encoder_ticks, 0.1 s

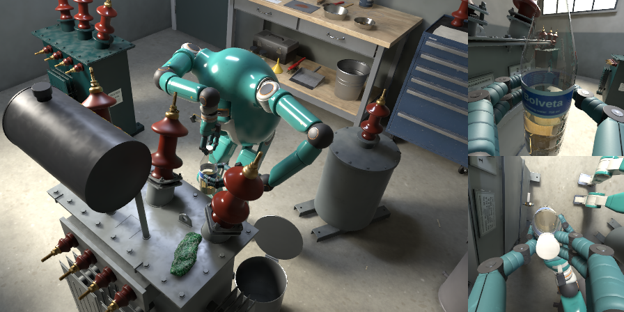R joints 126 6 -63 63 94 -102 -107, 416 194 1012, 0 0 -100, -98 -21 0, 21, tips 0 -19 145, 12 19 147, -12 20 146. L joints 85 93 -116 120 -122 -53 -88, 413 200 888, 47 -88 0, -88 -47 0, 58, tips 0 40 145, 12 -36 146, -12 -36 146. Torso joints 414. Camera 1306 974 1996, -61 -45 -65, -63 77 6
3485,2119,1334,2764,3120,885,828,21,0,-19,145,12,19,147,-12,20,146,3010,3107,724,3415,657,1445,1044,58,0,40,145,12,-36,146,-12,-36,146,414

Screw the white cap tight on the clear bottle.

3481,2121,1338,2772,3117,883,1152,6,0,-2,138,12,4,142,-12,8,143,3010,3107,724,3416,658,1445,1045,44,0,16,140,12,-18,143,-12,-18,143,414
